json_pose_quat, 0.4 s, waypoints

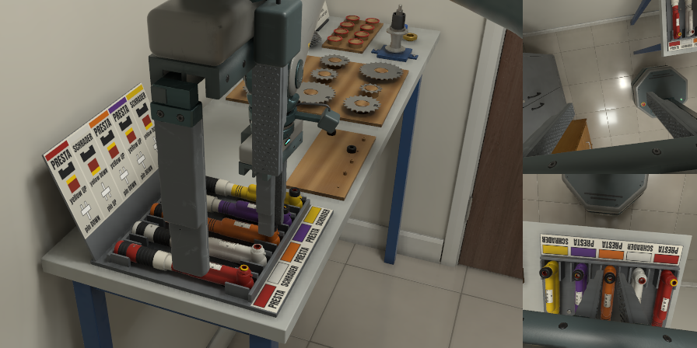R 495 69 909, 0 0 -100, 6 100 0, 25. L 360 500 1252, 0 0 -100, 0 -100 0, 128. Base. Camera 180 886 1542, 32 -79 -53, -92 -38 1
{"right": {"position": [0.495, 0.069, 0.909], "rotation": [0.001, -0.028, -1.000, 0.000], "gripper": 0.025}, "left": {"position": [0.360, 0.500, 1.252], "rotation": [0.001, 1.000, 0.000, -0.001], "gripper": 0.128}, "base": [0.000, 0.000, 0.000]}

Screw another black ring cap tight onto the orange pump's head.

{"right": {"position": [0.494, 0.069, 0.908], "rotation": [0.001, 0.490, -0.872, -0.001]}, "left": {"rotation": [0.000, 1.000, 0.000, -0.001]}}
